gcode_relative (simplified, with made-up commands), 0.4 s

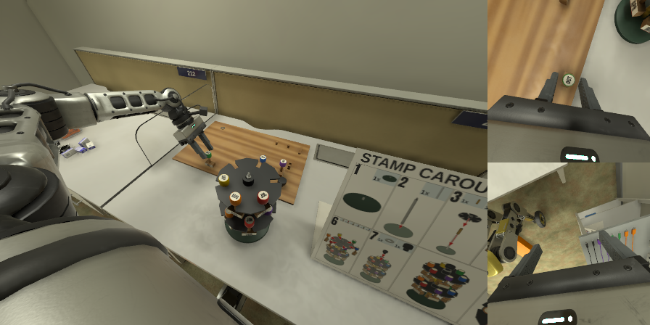R 57 -572 282, 0 0 -100, 0 -100 0, 110. L 433 405 81, 10 -47 -88, -98 -22 0, 40. Base. Head 31 45. Camera 110 43 482, 61 37 -70, 52 -85 0

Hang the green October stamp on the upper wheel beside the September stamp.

T2 G91 G1 X0.8 Y-1.2 Z-3.5 A0.0 B0.1 C0.5 S0.5
